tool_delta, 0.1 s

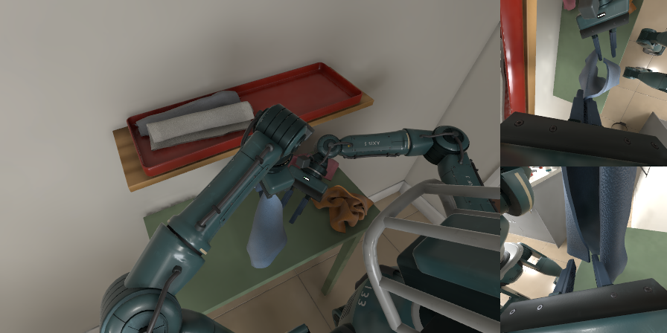R 87 654 413, -53 53 -67, -81 -8 58, 30. L 14 484 383, -14 95 27, 42 31 -85, 3. Base. Camera 836, -1 75 67, 100 1 0

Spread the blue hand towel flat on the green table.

R502499513 L500500500500500500501 B500500500
